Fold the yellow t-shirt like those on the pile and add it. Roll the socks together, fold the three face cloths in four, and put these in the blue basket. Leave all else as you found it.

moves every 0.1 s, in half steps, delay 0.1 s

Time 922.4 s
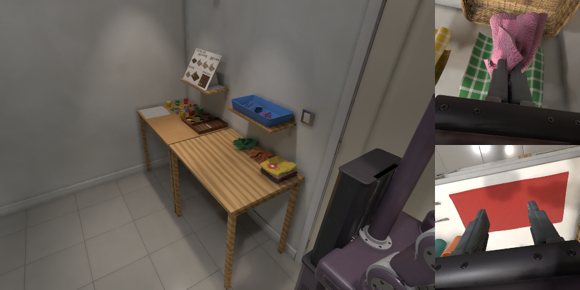C531 R629664261500600500584500554058e611555303 L735613296530583453584500554008e679552379

hold
hold
hold
hold
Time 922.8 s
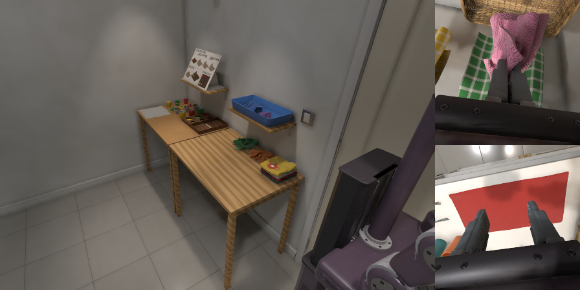C531 R629664261500600500584500554058e611555303 L735613296530583453584500554008e679552379

hold
hold
hold
hold
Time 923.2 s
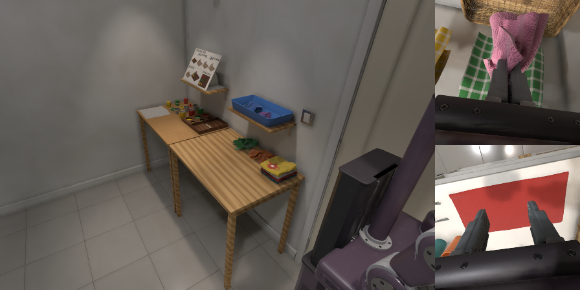C531 R629664261500600500584500554058e611555303 L735613296530583453584500554008e679552379

B499498500
B495493500
B490486500
L490496503500500498500 B484478500
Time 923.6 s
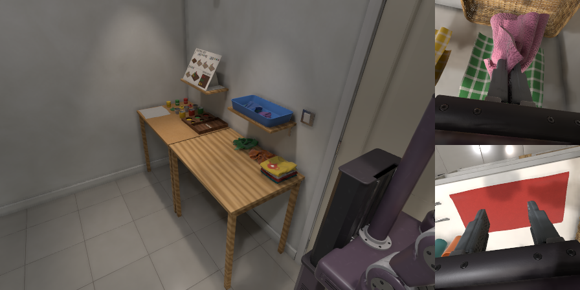C531 R628664261500600500584500554058e610555303 L735613296530583453584501554008e677552379

L488494501 B479470500
B475463500
B471458500
B467453499
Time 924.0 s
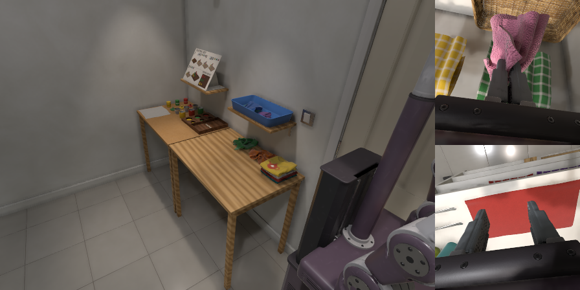C531 R613664262500600500584500554058e594555304 L719613297530583453584500554008e662553380

B465449499
B463446500
B461445500
B461444500
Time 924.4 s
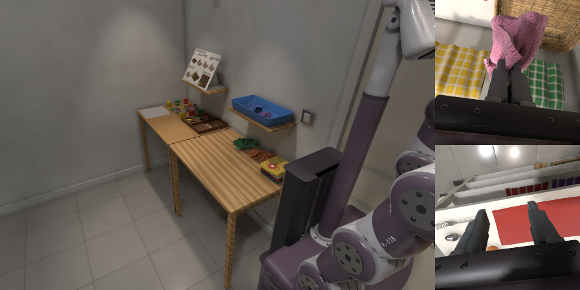C531 R586664263500600500584500554058e568555305 L692613298530583453584500554008e635553380

B461444500
B462446500
B463448499
B466451499
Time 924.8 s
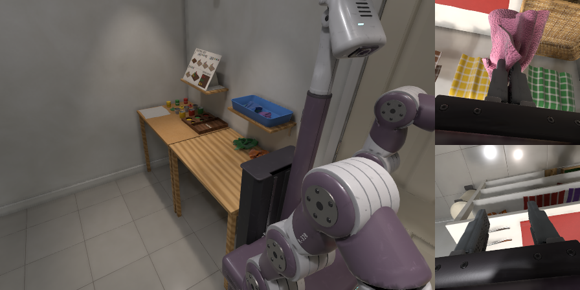C531 R556664264500600500584500554058e538555307 L662613299530583453584500554008e606552382

B470456500
B474462500
B478468500
B483475500
